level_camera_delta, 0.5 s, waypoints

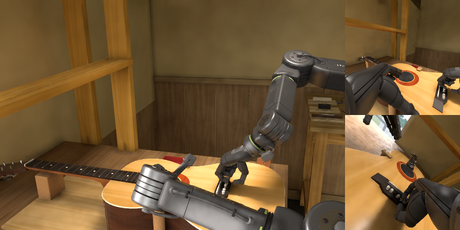R 143 479 817, -6 100 2, -95 -6 32, 4, tips 15 27 91, 15 51 91, 6 36 62, -8 33 56, -18 32 50. L -6 403 692, 50 69 53, 61 16 -78, 81, tips 13 10 103, 18 -89 104, 3 -90 105, -11 -90 102, -24 -88 86. Base. Camera 1479, -1 32 95, 100 4 0

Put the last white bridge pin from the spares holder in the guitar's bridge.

R520462538473498510503t500499500i499503501m500500500r500501499l500500500 L499500500499500499500
